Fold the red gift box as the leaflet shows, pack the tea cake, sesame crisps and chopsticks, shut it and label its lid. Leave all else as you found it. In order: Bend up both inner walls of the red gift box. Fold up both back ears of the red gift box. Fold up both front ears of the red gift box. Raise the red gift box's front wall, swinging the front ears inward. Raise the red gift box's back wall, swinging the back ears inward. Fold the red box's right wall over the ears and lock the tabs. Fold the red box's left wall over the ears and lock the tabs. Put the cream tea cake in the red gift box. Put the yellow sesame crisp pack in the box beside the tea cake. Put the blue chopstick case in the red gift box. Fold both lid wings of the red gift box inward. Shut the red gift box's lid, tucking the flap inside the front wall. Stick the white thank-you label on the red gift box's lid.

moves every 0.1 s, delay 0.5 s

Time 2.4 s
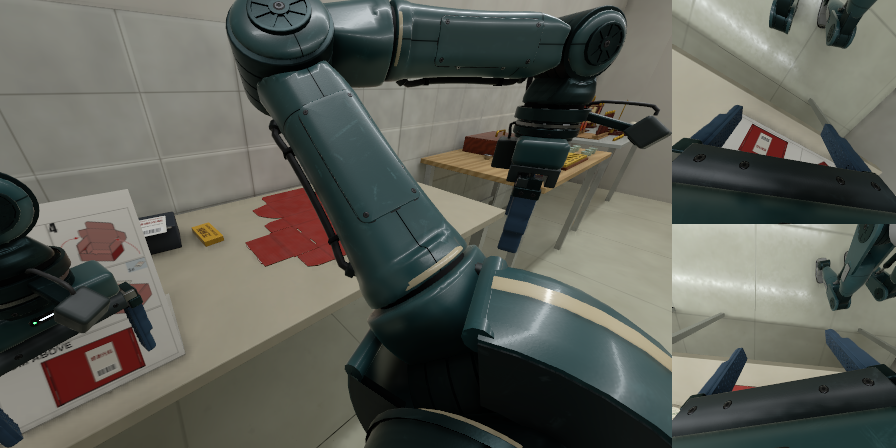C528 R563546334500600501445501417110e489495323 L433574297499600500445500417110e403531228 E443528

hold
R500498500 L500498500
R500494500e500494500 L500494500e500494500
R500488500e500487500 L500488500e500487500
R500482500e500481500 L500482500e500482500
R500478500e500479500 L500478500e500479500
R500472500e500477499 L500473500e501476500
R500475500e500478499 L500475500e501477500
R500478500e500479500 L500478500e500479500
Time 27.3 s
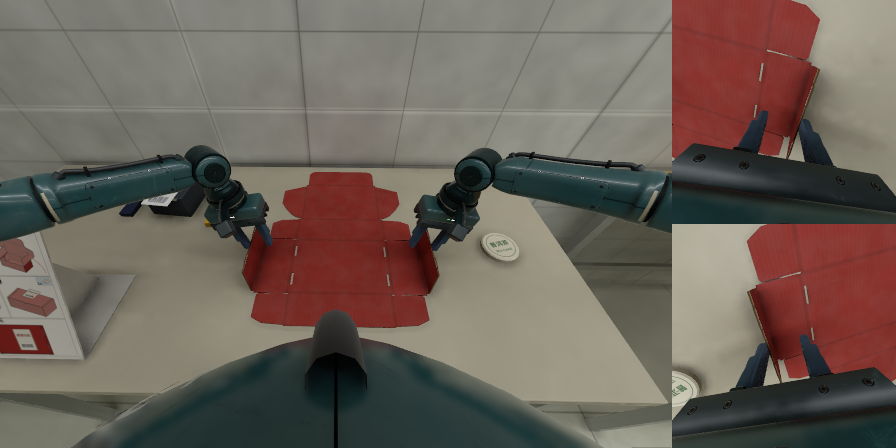C548 R549624344481598501402481502044e611549293 L459622347520598500402520501044e395553296 E500548

R531524499499500496500 L469524501499500504500
R531525499499500496500 L469525501499500504500
R527519500499500497500e508500491 L473519501499500503500e492501492
R518497502499500497500 L482498503500501503500e494492496
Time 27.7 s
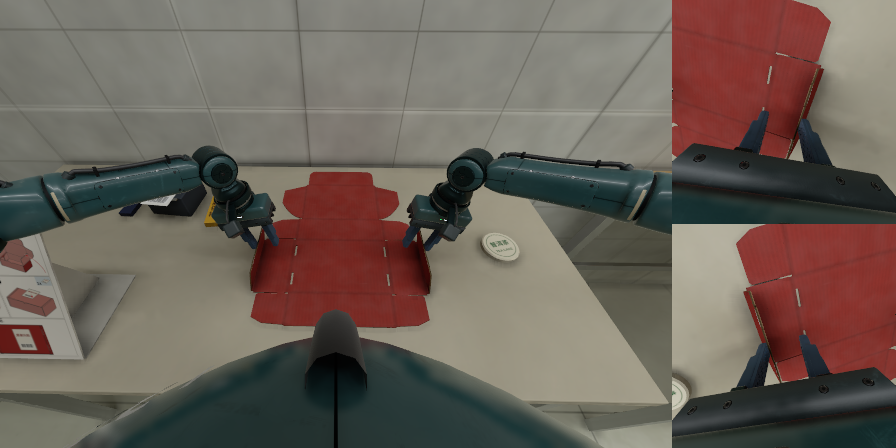C548 R549624344480598501402480501043e611550293 L459622347521598500402521502043e395554296 E500548

R512476504500500496500 L488477505501501504500
R507476502 L493476503501500503500
L497490501
R501500500500500500500
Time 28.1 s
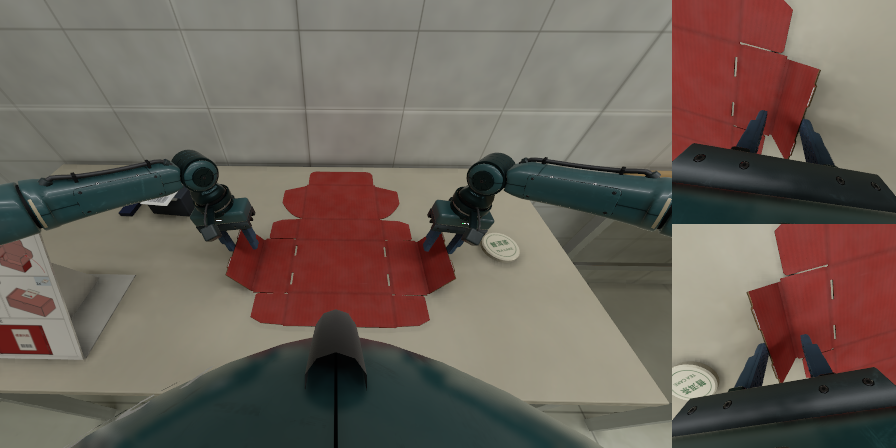C549 R562628343488599500401488502045e615549288 L445627346513599499401513501045e391553291 E500548

hold
R499500502 L501500502
R496500515 L504500514
R493501530 L508500529
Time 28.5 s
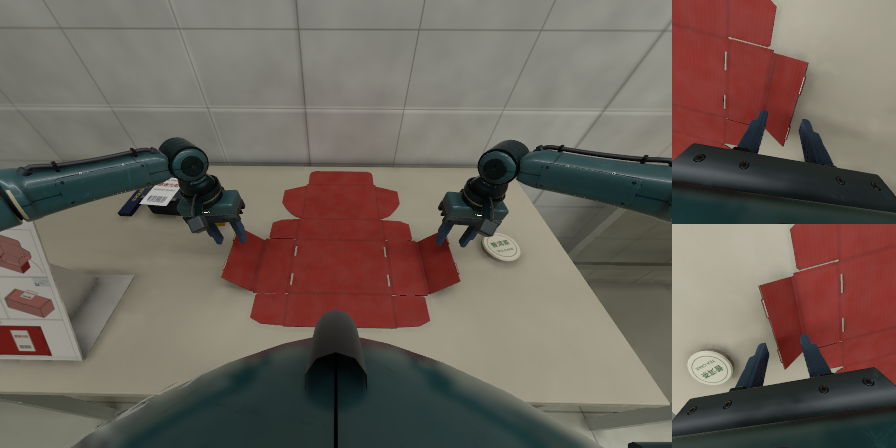C549 R566621344492600500400492502045e616546287 L442620347509600500400509502045e389550291 E500548

R490501542 L511501542
R487503545 L513503546
R481512540e461508527 L519512541
R477525531500500500500e458513525 L524523532
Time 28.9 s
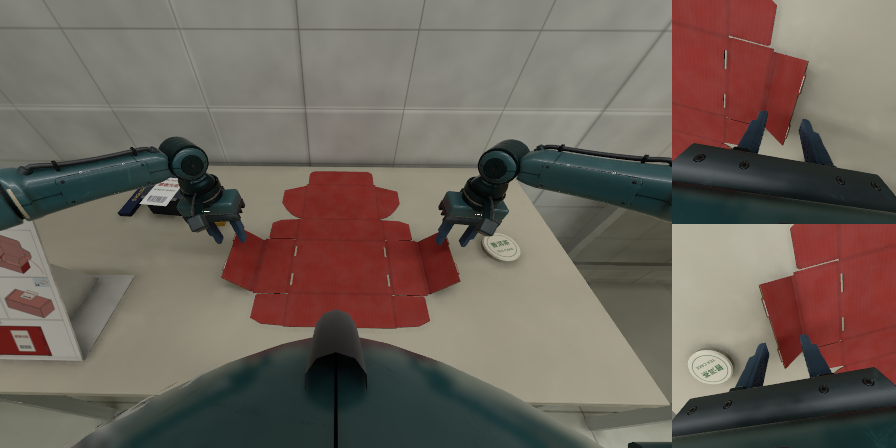C549 R565621346492600500400492502045e615546289 L443620350509600500400509502045e391550292 E500548

R474536520 L527535520
R474542510 L526541510501500501500
R481540503 L519540503
R489535501 L512535501
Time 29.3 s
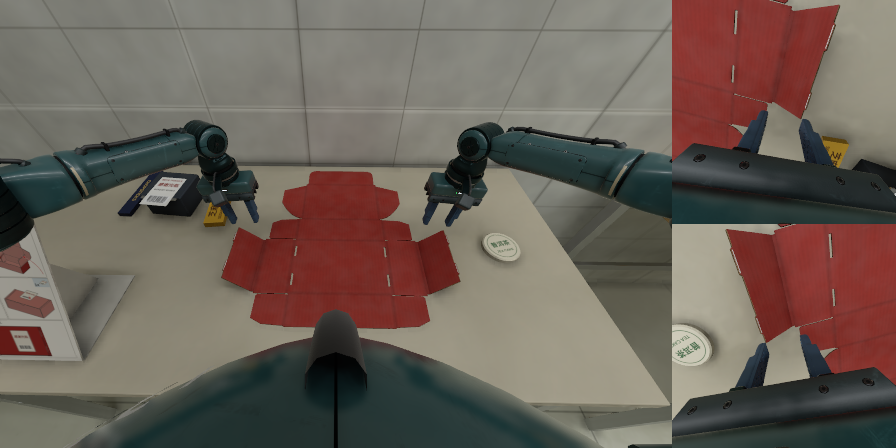C549 R560623363492600500400492502045e601549300 L449622367509600500400510502045e406553303 E500548

R490521501 L510521501e516508502
R486508500 L514507500
R486500500 L512499500
R489494500 L508493500
